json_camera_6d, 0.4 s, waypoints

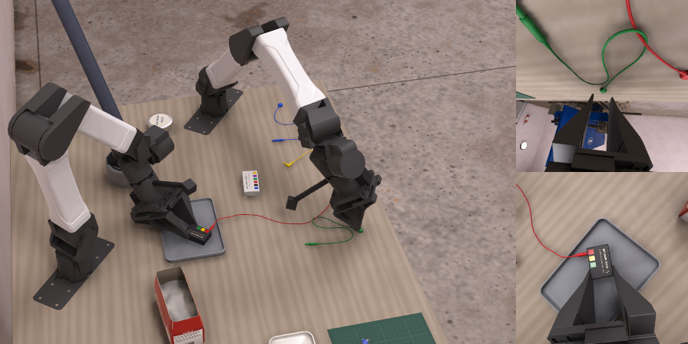R -145 120 1813, 44 80 41, -45 59 -67, 34. L 208 105 1818, 60 69 41, 26 -65 71, 28. Camera 1311, 0 -75 -66
{"right": {"position": [-0.145, 0.120, 1.813], "rotation": [0.777, -0.111, -0.619, -0.451, 0.588, -0.671], "gripper": 0.034}, "left": {"position": [0.208, 0.105, 1.818], "rotation": [-0.755, 0.320, 0.573, 0.264, -0.651, 0.712], "gripper": 0.028}}

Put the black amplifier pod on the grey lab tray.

{"right": {"position": [-0.145, 0.120, 1.813], "rotation": [0.777, -0.111, -0.620, -0.451, 0.589, -0.671], "gripper": 0.024}, "left": {"position": [0.210, 0.115, 1.826], "rotation": [-0.755, 0.320, 0.572, 0.264, -0.650, 0.712], "gripper": 0.028}}
